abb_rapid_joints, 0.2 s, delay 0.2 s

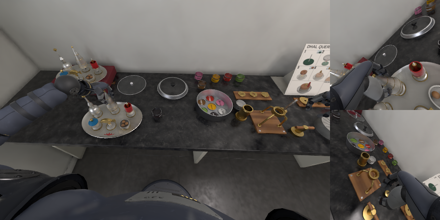R joints 49 75 -39 60 107 -74 -58, 515 -592 174, 0 0 -100, 82 58 0, 26, tips 15 26 125, 24 68 125, 6 67 126, -10 40 66, -21 39 59. L joints 16 71 -22 113 55 -56 28, 505 370 112, 3 -2 -100, -99 11 -3, 29, tips 15 -24 124, 24 -68 126, 6 -68 125, -10 -43 56, -22 -42 51. Torso joints 802. Base. Head 8 54. Camera 120 9 604, 58 8 -81, 14 -99 0
T_ROB_R: MoveAbsJ [49.3,74.8,-39.2,60.0,106.8,-73.7,-58.3], vmax, fine, tool0;
T_ROB_R: g_MoveTo 26.5;
T_ROB_R: Set_thumb [15.4,26.0,124.8];
T_ROB_R: Set_index [24.2,67.6,125.2];
T_ROB_R: Set_middle [6.1,67.3,125.7];
T_ROB_R: Set_ring [-10.0,40.3,66.1];
T_ROB_R: Set_little [-21.2,39.4,59.2];
T_ROB_L: MoveAbsJ [15.9,71.3,-22.4,113.2,55.2,-56.2,27.5], vmax, fine, tool0;
T_ROB_L: g_MoveTo 29.1;
T_ROB_L: Set_thumb [15.1,-23.7,124.2];
T_ROB_L: Set_index [23.5,-68.1,125.5];
T_ROB_L: Set_middle [6.1,-67.5,124.6];
T_ROB_L: Set_ring [-10.4,-42.7,55.9];
T_ROB_L: Set_little [-21.9,-41.6,51.3];
Set_torso [801.8];
Set_base [0.0,0.0,0.0];
Set_head [8.1,53.9];

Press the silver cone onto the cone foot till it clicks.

T_ROB_R: MoveAbsJ [50.4,73.9,-39.5,59.6,105.6,-74.1,-57.8], vmax, fine, tool0;
T_ROB_R: Set_thumb [15.4,25.2,124.8];
T_ROB_R: Set_ring [-10.1,40.6,66.1];
T_ROB_R: Set_little [-20.9,39.3,59.1];
T_ROB_L: MoveAbsJ [16.1,68.5,-24.5,110.1,53.9,-56.0,25.7], vmax, fine, tool0;
T_ROB_L: g_MoveTo 14.0;
T_ROB_L: Set_thumb [18.0,-48.0,117.3];
T_ROB_L: Set_index [21.8,-55.6,122.3];
T_ROB_L: Set_middle [5.9,-56.1,120.2];
T_ROB_L: Set_ring [-10.6,-43.0,55.6];
T_ROB_L: Set_little [-21.3,-40.7,51.6];
Set_torso [800.8];
